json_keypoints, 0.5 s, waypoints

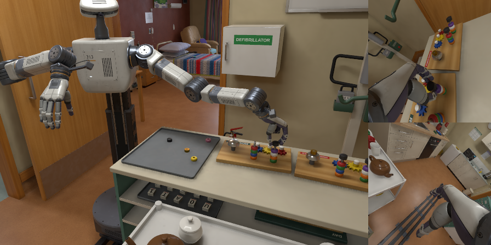R 624 21 298, 0 0 -100, 100 0 0, 96, tips 15 -12 123, 21 106 124, 4 106 125, -13 107 122, -28 104 102. L 453 820 119, 0 0 -100, 28 -96 0, 30, tips 15 -24 124, 24 -69 126, 7 -69 126, -10 -40 64, -22 -39 59. Base. Camera 1474 485 640, -92 -5 -39, -4 100 -2
{"right": {"points": [623.9, 21.0, 418.4, 566.0, 21.0, 298.4, 682.0, 21.0, 298.5], "thumb": [14.9, -12.0, 123.1], "index": [21.1, 105.6, 124.2], "middle": [3.9, 106.3, 125.3], "ring": [-12.5, 106.7, 121.6], "little": [-28.1, 104.4, 102.2]}, "left": {"points": [452.4, 820.0, 239.5, 459.9, 796.1, 119.5, 446.0, 844.0, 119.4], "thumb": [14.8, -24.2, 124.5], "index": [23.8, -69.2, 126.0], "middle": [6.9, -69.0, 125.6], "ring": [-10.3, -40.3, 64.5], "little": [-21.9, -39.4, 58.9]}, "base": [0.0, 0.0, 0.000]}

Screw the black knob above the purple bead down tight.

{"right": {"points": [624.5, 20.6, 418.1, 566.5, 20.6, 298.1, 682.5, 20.6, 298.1]}, "left": {"points": [454.4, 819.8, 237.4, 461.3, 796.7, 117.4, 448.0, 843.1, 117.4], "thumb": [14.8, -26.7, 124.5], "index": [23.7, -65.8, 126.0], "middle": [6.4, -66.5, 125.5], "ring": [-10.3, -40.4, 65.7], "little": [-21.6, -39.4, 58.9]}, "base": [0.1, 0.0, 0.000]}
